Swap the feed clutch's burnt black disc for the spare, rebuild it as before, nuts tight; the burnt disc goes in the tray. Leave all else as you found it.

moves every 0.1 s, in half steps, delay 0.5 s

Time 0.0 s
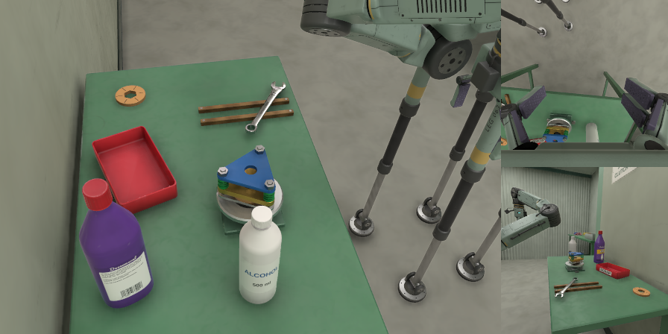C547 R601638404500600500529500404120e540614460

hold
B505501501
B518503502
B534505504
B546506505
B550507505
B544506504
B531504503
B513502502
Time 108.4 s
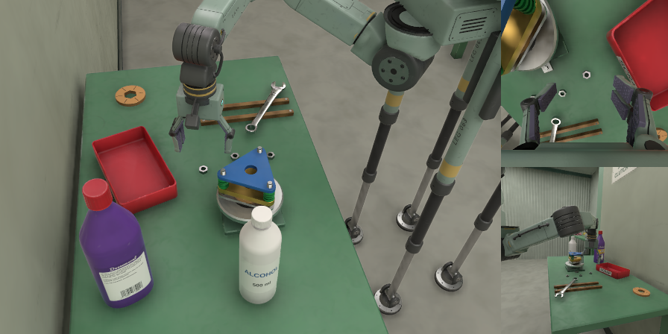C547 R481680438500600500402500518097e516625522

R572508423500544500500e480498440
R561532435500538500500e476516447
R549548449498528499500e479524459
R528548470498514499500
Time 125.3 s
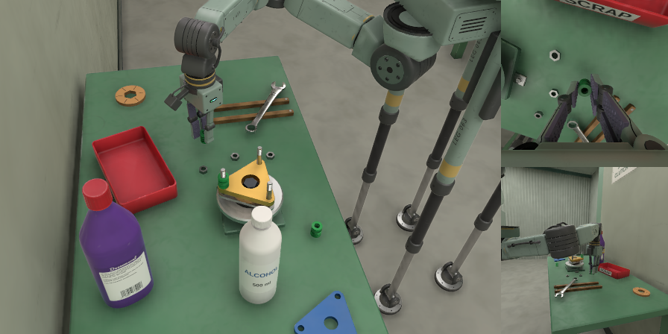C547 R479692456500600500435500576020e520640536

R500502500500500500513
R500500500
hold
R500494500
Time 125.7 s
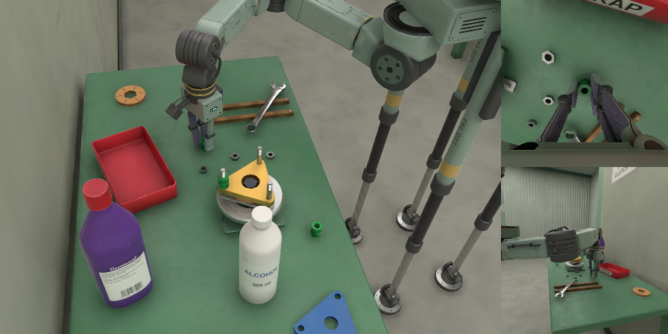C547 R479696456500600500435500576020e520643537

R500476500
R501456498
R503436488
R506424477
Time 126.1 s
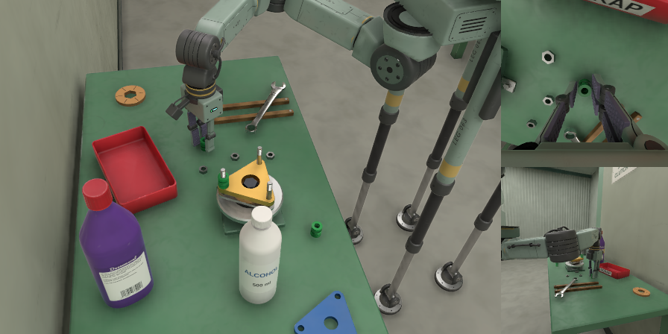C547 R479697456500600500435500576029e520643537

R512420455
R517424436
R521432420
R523444417
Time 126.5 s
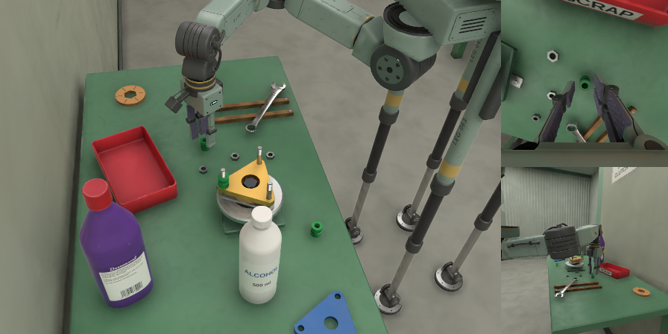C547 R479690456500600500435500576033e520640536

R525452410
R527458404
R527470404
R526480402
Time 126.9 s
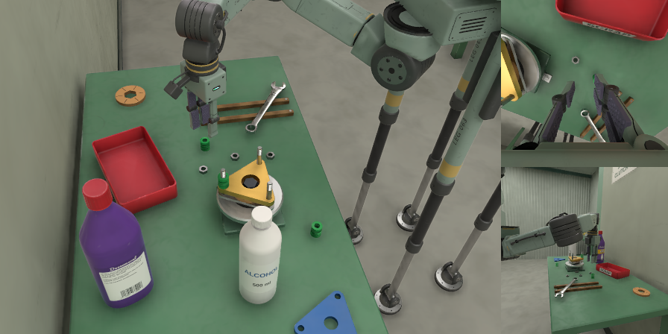C547 R482674446500600500435500576033e517631529

R524500415
R519518433
R510536464e485522473
R502546487e489526495
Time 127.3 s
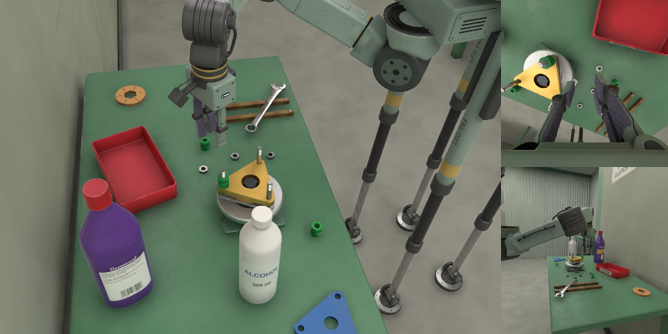C547 R487664427500600500435500576033e512623514

R500548500e491526506
R499540502e494518505
R500526500
R499516502
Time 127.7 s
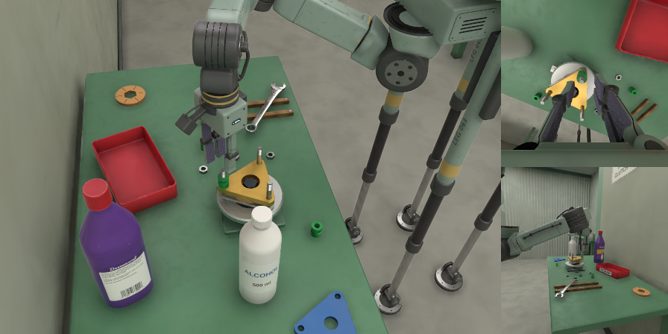C547 R492665410500600500435500576033e509621498

hold
hold
hold
R500500500500500500483
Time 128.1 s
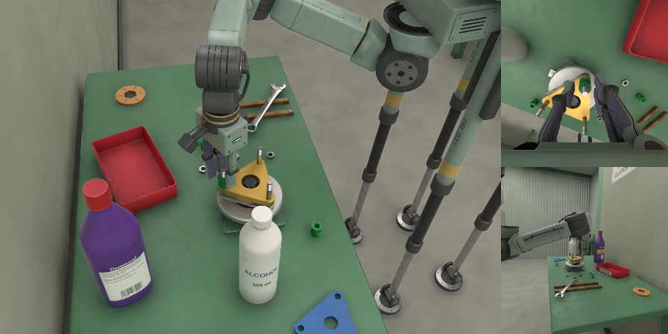C547 R492674409500600500435500576033e507626498

hold
hold
hold
hold
hold
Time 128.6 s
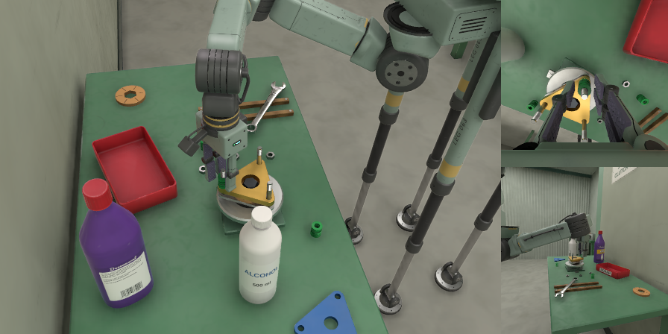C547 R492675410500600500435500576033e506626498

R501488498
R501466498
R500446500
R499436502
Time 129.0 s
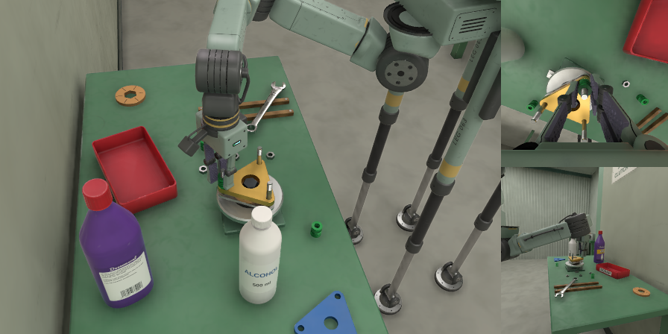C547 R492675410500600500435500576020e506626498

R485446494500502500500
R460466484500508500500
R439504475501514498500
R430548474502520501500
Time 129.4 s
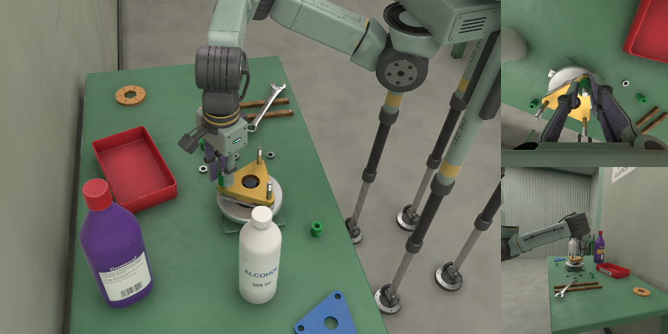C547 R492672409500600500435500576020e507625498

R440586478501522503500
R455606484499524502500
R472610488499522502500
R485606494499518502500
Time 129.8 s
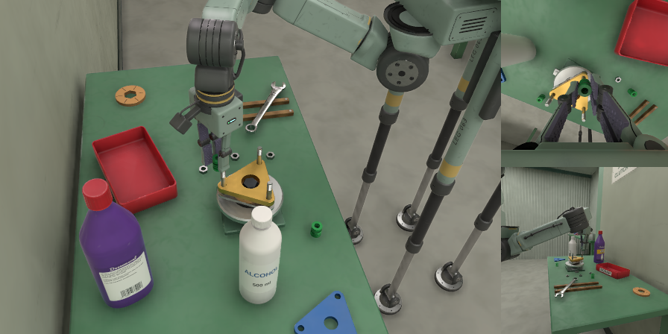C547 R488661408500600500437500577020e508620494

R496588499499510502500
R500560500
R500538500
R500520500
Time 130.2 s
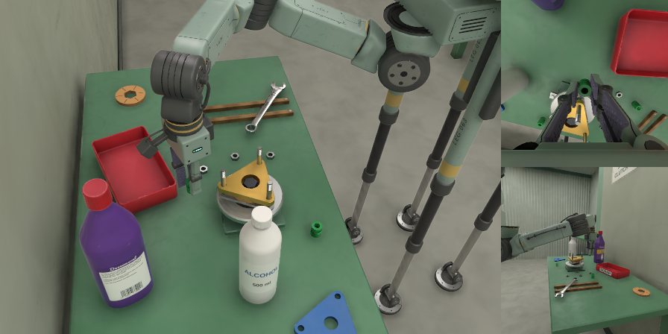C547 R476676404501600500449500586020e505627488

hold
R500502500
R500502500
hold
